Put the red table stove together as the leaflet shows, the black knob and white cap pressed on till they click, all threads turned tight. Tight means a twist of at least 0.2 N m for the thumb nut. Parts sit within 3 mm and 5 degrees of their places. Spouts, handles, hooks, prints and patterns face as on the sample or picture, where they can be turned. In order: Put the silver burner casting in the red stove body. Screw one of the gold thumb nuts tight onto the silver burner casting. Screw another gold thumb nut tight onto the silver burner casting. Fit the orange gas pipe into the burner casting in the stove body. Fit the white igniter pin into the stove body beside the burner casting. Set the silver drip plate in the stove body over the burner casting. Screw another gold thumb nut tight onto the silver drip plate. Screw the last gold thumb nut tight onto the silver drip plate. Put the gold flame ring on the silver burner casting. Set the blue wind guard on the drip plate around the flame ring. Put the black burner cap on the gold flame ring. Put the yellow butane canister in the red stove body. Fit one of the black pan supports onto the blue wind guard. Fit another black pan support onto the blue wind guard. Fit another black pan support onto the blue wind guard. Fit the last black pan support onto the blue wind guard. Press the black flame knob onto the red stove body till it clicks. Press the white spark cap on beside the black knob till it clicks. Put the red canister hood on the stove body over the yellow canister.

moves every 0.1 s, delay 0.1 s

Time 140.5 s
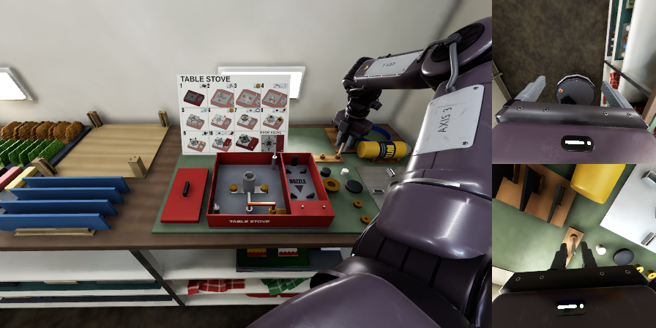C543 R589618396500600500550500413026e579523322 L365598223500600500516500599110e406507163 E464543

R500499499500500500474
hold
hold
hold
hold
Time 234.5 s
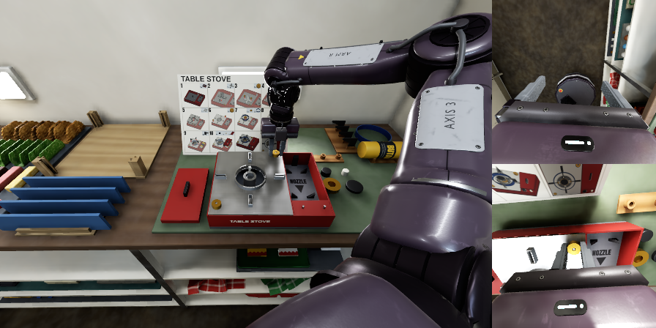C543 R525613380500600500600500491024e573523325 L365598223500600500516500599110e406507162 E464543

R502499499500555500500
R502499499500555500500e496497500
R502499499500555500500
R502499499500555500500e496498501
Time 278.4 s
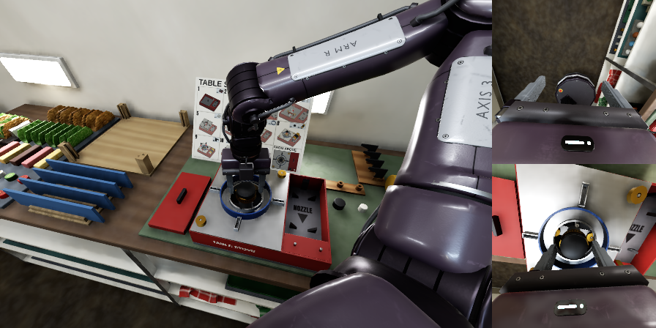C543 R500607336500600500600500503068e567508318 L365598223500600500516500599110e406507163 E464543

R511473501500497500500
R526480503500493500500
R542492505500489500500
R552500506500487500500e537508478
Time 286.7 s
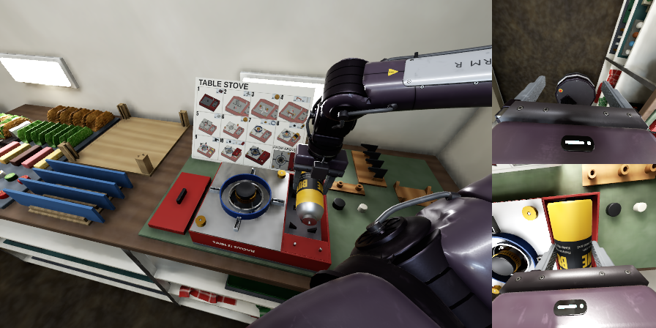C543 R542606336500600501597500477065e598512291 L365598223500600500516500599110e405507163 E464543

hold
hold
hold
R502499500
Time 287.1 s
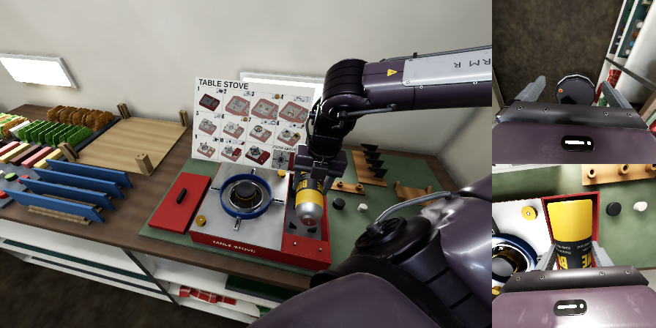C543 R542606335501600501597500477065e598512291 L365598223500600500516500599110e406507163 E464543

hold
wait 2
R501499499
R501502499500499501500
R500504499
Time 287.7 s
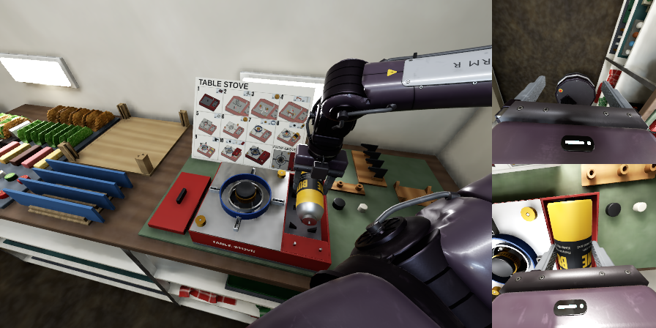C543 R543606336501600501597499477065e598512291 L365598223500600500516500599110e406507163 E464543

R500504499
R501504499
R501504499
R500504499
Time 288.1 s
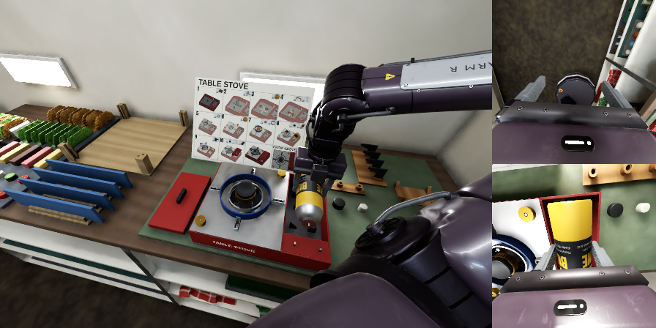C543 R543609336500600500597500478065e598513292 L365598223500600500516500599110e406507163 E464543

R500504499
R501504499
R501504499
R501504499
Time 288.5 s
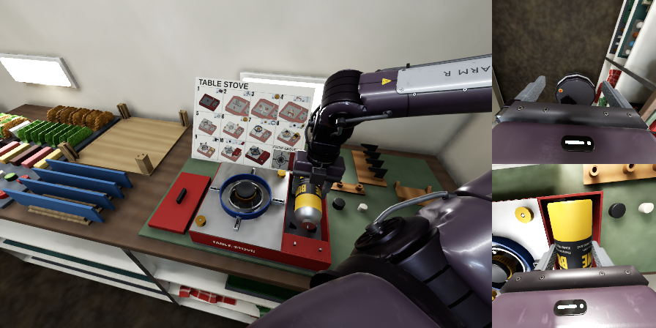C543 R543611336500600500597500478065e598514293 L365598223500600500516500599110e406507163 E464543

R501504499
R500504499
R500504499
R500504499
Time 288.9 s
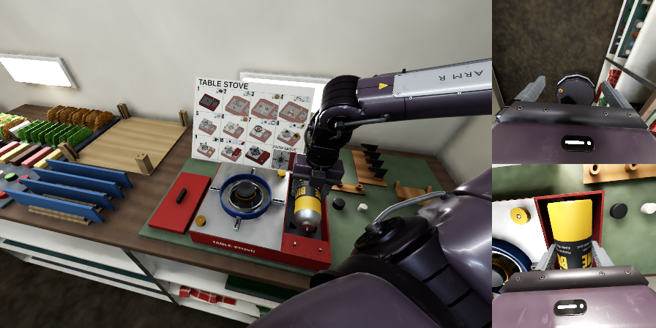C543 R543614336500600501597500477065e599515295 L365598223500600500516500599110e405507163 E464543

R501504499
R501504499
R501504499
R500504499
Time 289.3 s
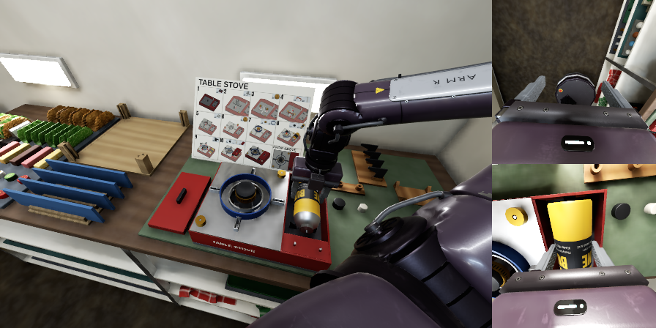C543 R543616336500600500597500478065e599516296 L365598223500600500516500599110e406507163 E464543

R500504499
R501503499
R501504499
R500504499
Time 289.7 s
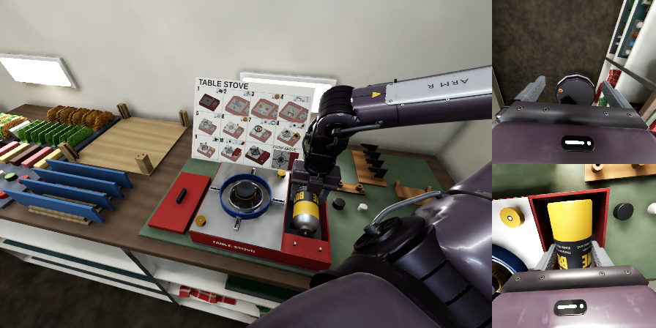C543 R543619335500600500597500478065e599517297 L365598223500600500516500599110e406507163 E464543

R500504499
R501504500
R501504500
R500504499
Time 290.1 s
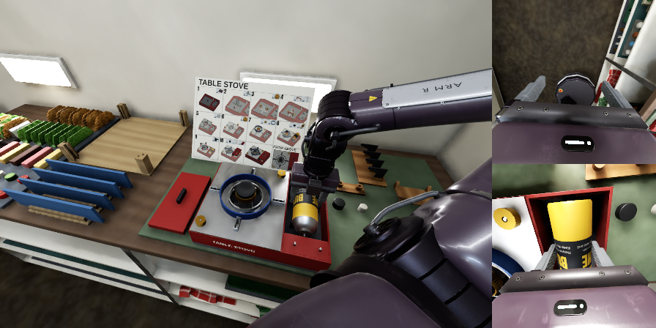C543 R543621336500600500597500478065e598518298 L365598223500600500516500599110e406507163 E464543

R500504499
R501503499
R501501499
hold
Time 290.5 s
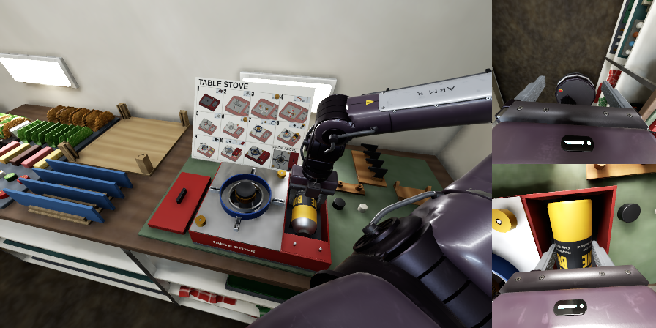C543 R543623336500600500597500478065e598519300 L365598223500600500516500599110e406507163 E464543

hold
R501499499
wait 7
R501498499500500500510
R501499499500500500507
hold
hold
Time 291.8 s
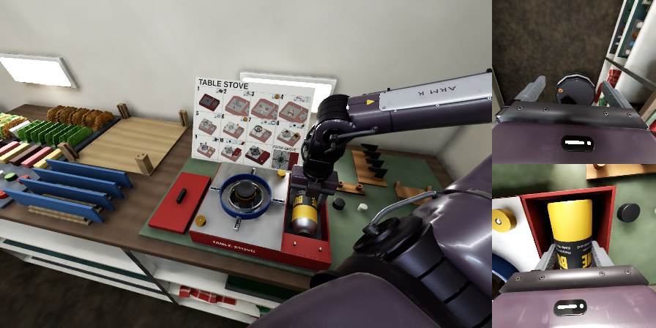C543 R543623336500600500597500478065e598519299 L365598223500600500516500599110e406507163 E464543

hold
R500494499
R501485499
R501473499
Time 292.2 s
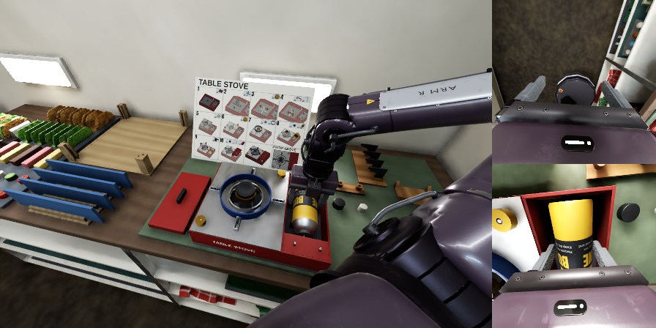C543 R543622336500600500597500478072e598519299 L365598223500600500516500599110e406507163 E464543

R502463499
R509464502500505500500
R519474507500512500500
R531486514500520500500
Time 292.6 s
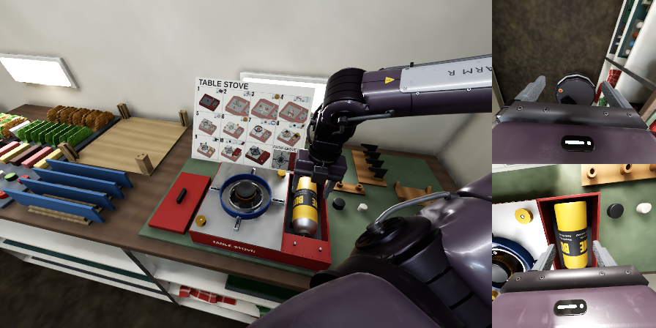C543 R544609336500600501597500475072e599513291 L365598223500600500516500599110e406507163 E464543

R543496518500527500460
R549501521500531500460
R551502522500532500460
R551502522500532500500
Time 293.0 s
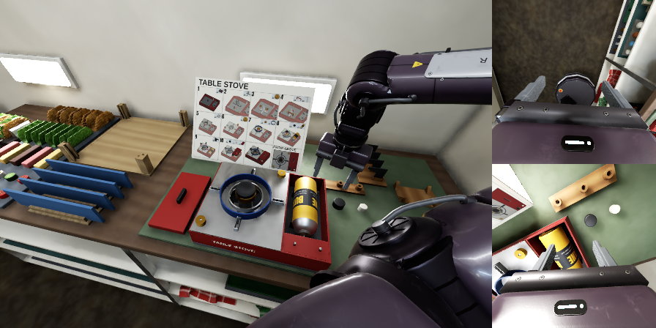C543 R561605344500600501580501440072e601512284 L365598223500600500516500599110e405507163 E464543

R551502521500532500460
R551502521500532499472
R550501521500532499500
R550501521500531500500
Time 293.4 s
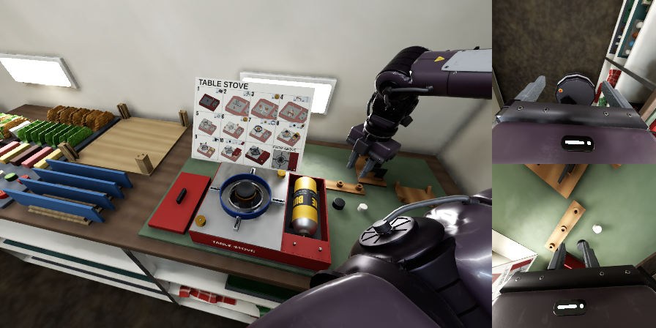C543 R584606354499600500542501409032e602514284 L365598223500600500516500599110e405507163 E464543

R550502522500531500500
R546503520500529499500
R540504517500526499500
R528507512501518499500
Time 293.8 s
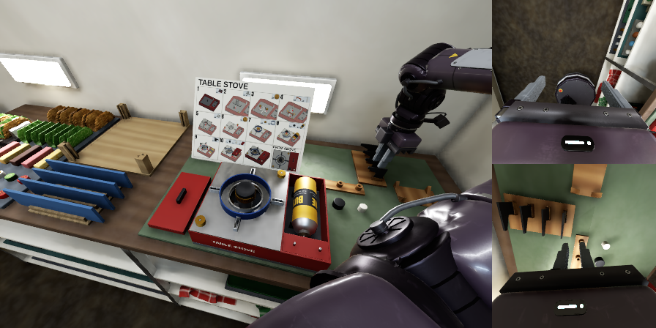C543 R605607363499600500496500400020e602518291 L365598223500600500516500599110e405507163 E464543

R515513505501510499500
R505512501
R501505500
R500500499500500500500
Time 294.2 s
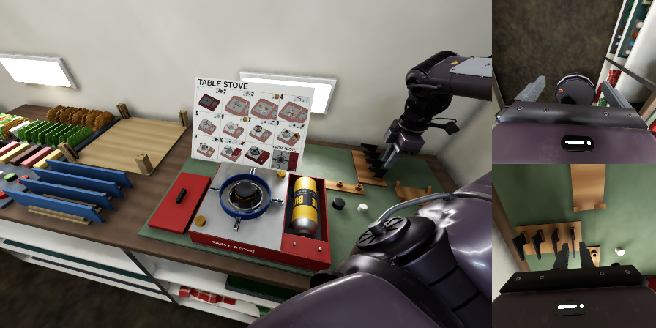C543 R613612367500600500477500403020e603523295 L365598223500600500516500599110e405507163 E464543

hold
hold
R500503499
R501510500
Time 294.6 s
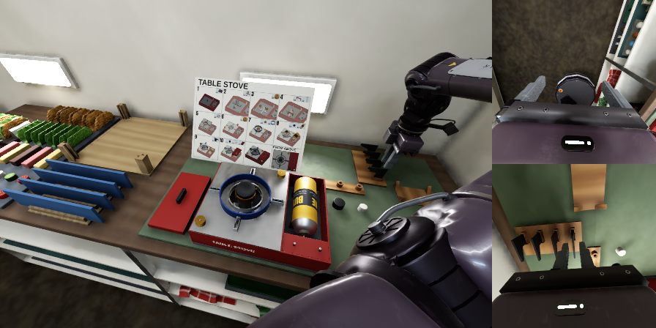C543 R613613367500600500477500403020e603523295 L365598223500600500516500599110e405507163 E464543

R501516500
R501520499
R501519499
R500514499
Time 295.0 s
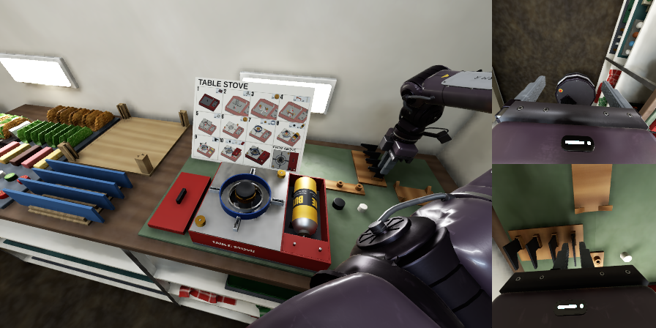C543 R614621367500600500477500403020e603526297 L365598223500600500516500599110e405507163 E464543

R499507499
R499502498
hold
hold
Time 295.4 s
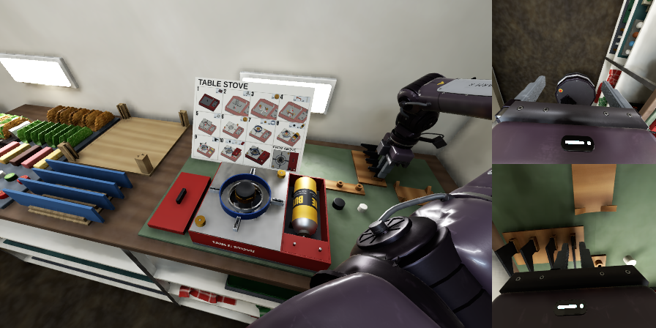C543 R614624367500600500477500403020e604528297 L365598223500600499516500599110e405507163 E464543

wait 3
R500498499
hold
hold
R500499498500500500480
hold
hold
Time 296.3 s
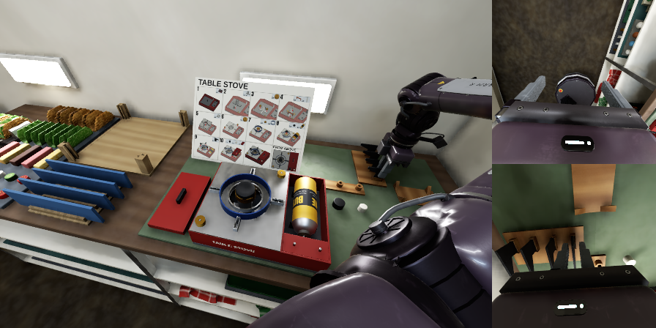C543 R614624367500600500477500403020e604527297 L365598223500600500516500599110e405507163 E464543

hold
hold
hold
hold
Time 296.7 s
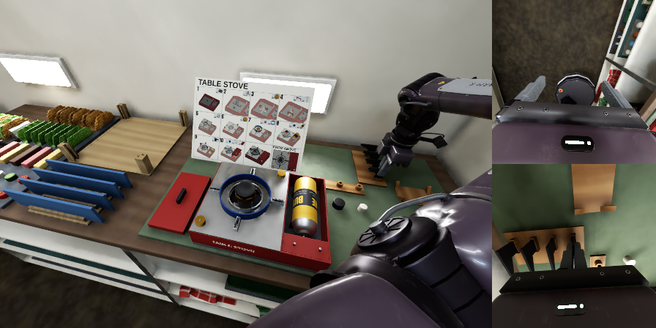C543 R614624367500600500477500403003e604527297 L365598223500600500516500599110e405507163 E464543

hold
R499491499
R499483499
R500479498
R499478498
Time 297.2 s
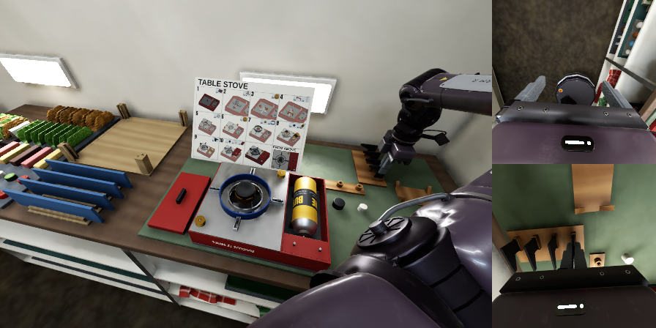C543 R614620367500600500477500403003e604526296 L365598223500600499516501599110e405507163 E464543

R496478498
R491479496
R481481491e497486491
R470484487e495481487
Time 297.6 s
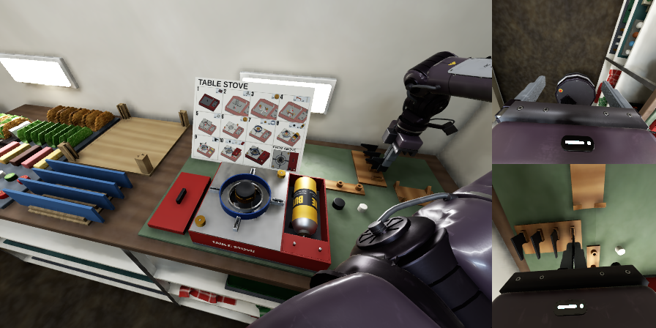C543 R612611367500600500477500403003e603522294 L365598223500600499516500599110e405507163 E464543

R459486483e496484485
R452488479e500491485
R451489479e498490487
R451489480e495487491
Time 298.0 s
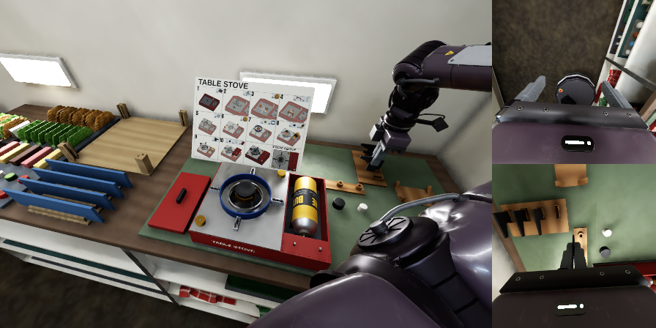C543 R595605360501600500477500403003e602515288 L365598223500600499516501599110e405507163 E464543

R450490479e496492494
R450490479499501501500e500498497
R451489480e496494500
R451489480e491490502
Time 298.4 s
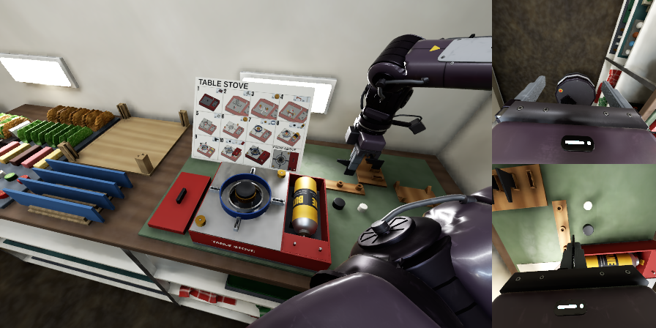C543 R573601351501600500477500403003e601512284 L365598223500600499516500599110e405507163 E464543

R450490479e493494506
R450489480e495499511
R451489480e494500516
R451490480e490498519
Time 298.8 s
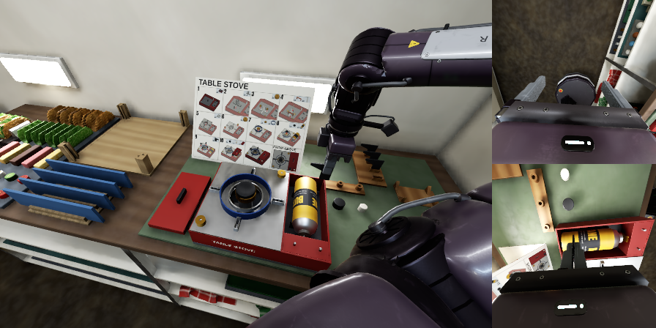C543 R551596343501600500477500403003e598509286 L365598223500600500516500599110e406507163 E464543

R450490480e485495520
R452492481
R460501484
R470511488
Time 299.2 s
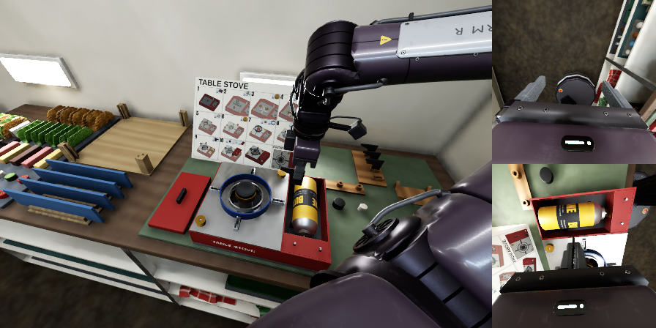C543 R530592334501600500477500403003e592507294 L365598223500600500516500599110e406507163 E464543

R483518493e491505520
R494519498e497509517
R500512500e499507509
hold
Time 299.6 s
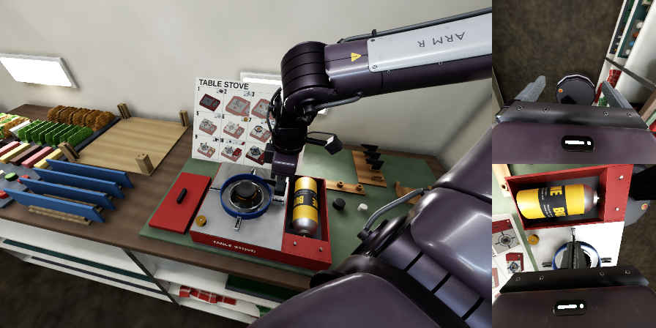C543 R521599331500600500477500403003e588508302 L365598223500600500516500599110e406507163 E464543

R501500499
hold
hold
R501502500
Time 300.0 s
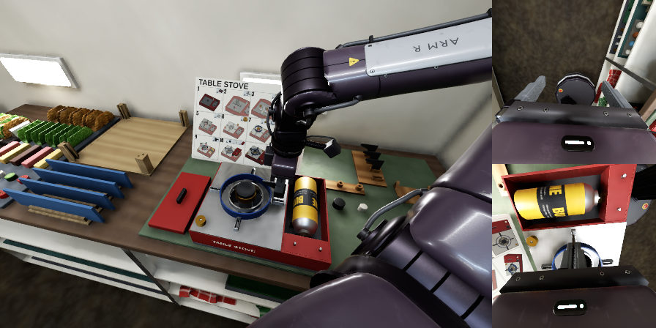C543 R521600331500600500477500403003e588509303 L365598223500600500516500599110e406507163 E464543

R502504499500499500500
R502505499
R501505499
R501505499
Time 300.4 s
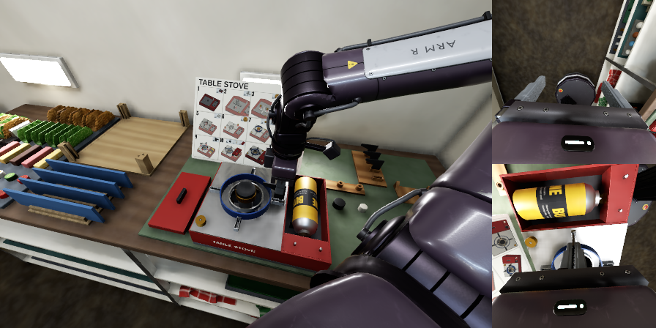C543 R521602331500600499477499403003e588509303 L365598223500600500516500599110e406507163 E464543

R501505499
R501505499
R501505499
R501505499
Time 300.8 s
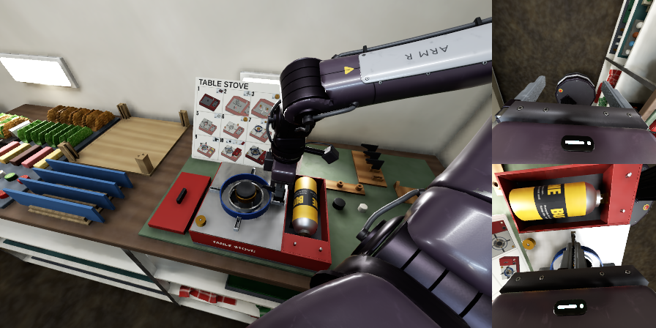C543 R521604330500600499477499403003e588510304 L365598223500600500516500599110e406507163 E464543

R501505500
R501505500
hold
R501500499
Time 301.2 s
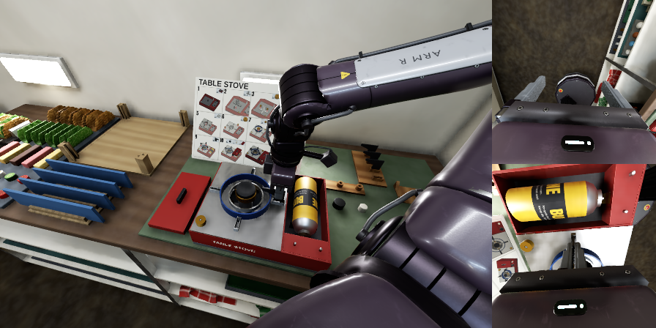C543 R521607331500600499477499403003e587511306 L365598223500600500516500599110e406507163 E464543

R501500499
hold
R501500499500500500513
hold
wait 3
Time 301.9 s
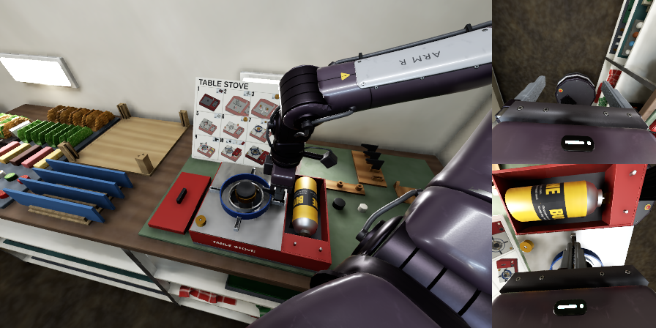C543 R521607330500600500477500403007e587511306 L365598223500600500516500599110e406507163 E464543

hold
hold
R501493500
R501483500
